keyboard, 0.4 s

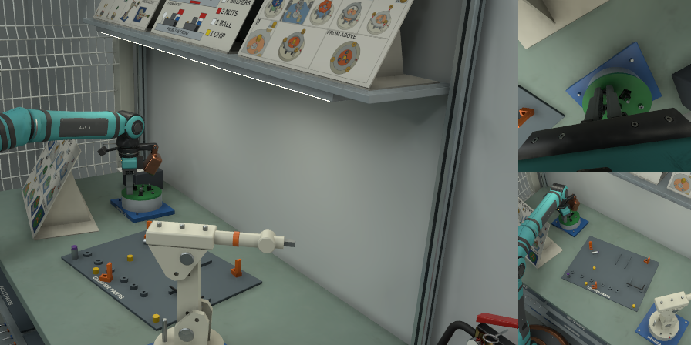R -398 719 1841, 0 100 0, -24 0 97, 9. Base. Camera 797, 1 33 94, 100 -4 0

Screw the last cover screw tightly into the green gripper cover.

> a1 e48 x9
